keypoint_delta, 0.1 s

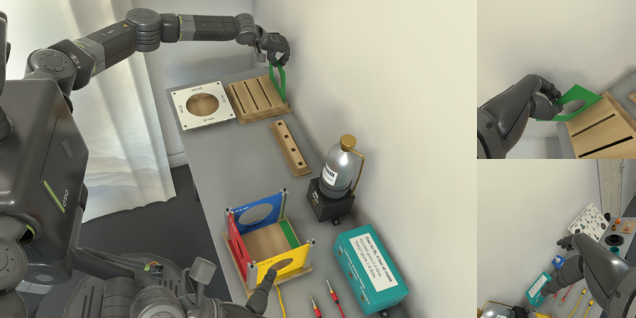R 91 659 210, 64 48 60, 69 -1 -73, 96, tips 15 -12 123, 21 106 124, 4 106 125, -13 107 122, -28 104 102. L 132 966 1121, 6 98 20, -95 12 -29, 0, tips 15 -39 124, 24 -54 125, 6 -54 125, -10 -40 59, -21 -40 53. Base. Camera 1130, 0 80 59, 100 0 0

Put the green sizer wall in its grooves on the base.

R500500500500500500500500500 L502475495475499492475504493t502485495i499505499m499505497r500499499l500499499 B500500500
